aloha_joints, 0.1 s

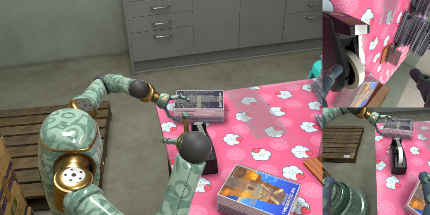R joints 86 55 -25 102 131 -93 64, 356 -154 315, 1 86 -50, 100 0 2, 83, tips 0 -49 96, 0 49 97. L joints 65 76 -40 143 -128 70 69, 414 194 165, 83 -17 -53, 55 14 82, 70, tips 0 41 97, 0 -40 97. Torso joints 230. Camera 240 -869 873, 8 84 -54, 99 -14 -7
[1.143, 1.331, -0.703, 2.495, -2.231, 1.221, 1.210, 0.84, 0.000, 0.041, 0.097, 0.000, -0.040, 0.097, 1.500, 0.954, -0.429, 1.773, 2.292, -1.631, 1.118, 1.00, 0.000, -0.049, 0.096, 0.000, 0.049, 0.097, 0.230]

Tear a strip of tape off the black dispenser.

[1.104, 1.327, -0.722, 2.492, -2.285, 1.196, 1.222, 0.64, 0.000, 0.033, 0.097, 0.000, -0.029, 0.097, 1.500, 0.954, -0.428, 1.773, 2.292, -1.631, 1.118, 1.00, 0.000, -0.049, 0.096, 0.000, 0.049, 0.097, 0.230]
